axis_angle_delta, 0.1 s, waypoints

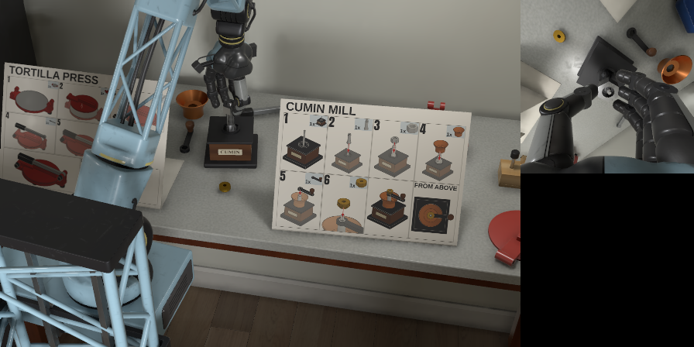R 698 -4 161, 5 5 -100, 67 74 7, 32, tips 0 -27 176, 30 23 178, 0 28 179, -30 23 177. Camera -782 -582 1237, 73 25 -63, 32 -95 0

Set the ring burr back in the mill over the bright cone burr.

position: 0.0 0.1 -3.2; rotation: -0.03 -0.95 0.32 0.1; gripper: 1.7; thumb: 0.0 0.8 -0.2; index: 0.0 -0.2 0.0; middle: 0.0 -0.7 -0.2; ring: 0.0 -0.2 0.0
